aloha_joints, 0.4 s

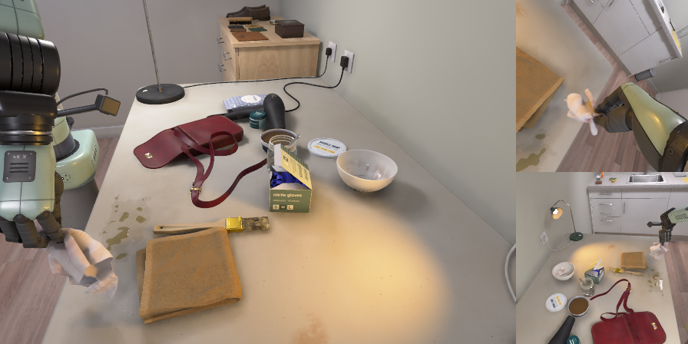R joints -39 24 -24 100 -13 36 31, 533 139 164, -18 -12 -98, 98 -10 -16, 0, tips 15 40 125, 22 52 126, 4 51 125, -13 47 121, -27 49 109. Camera 947 318 497, -79 27 -56, 32 95 0
[-0.689, 0.419, -0.421, 1.749, -0.231, 0.621, 0.540, 0.00, 0.015, 0.040, 0.125, 0.022, 0.052, 0.126, 0.004, 0.051, 0.125, -0.013, 0.047, 0.121, -0.027, 0.049, 0.109]

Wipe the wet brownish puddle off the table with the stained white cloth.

[-0.723, 0.492, -0.444, 1.844, -0.248, 0.465, 0.612, 0.00, 0.017, 0.059, 0.117, 0.020, 0.039, 0.121, 0.004, 0.047, 0.123, -0.013, 0.047, 0.121, -0.027, 0.049, 0.109]
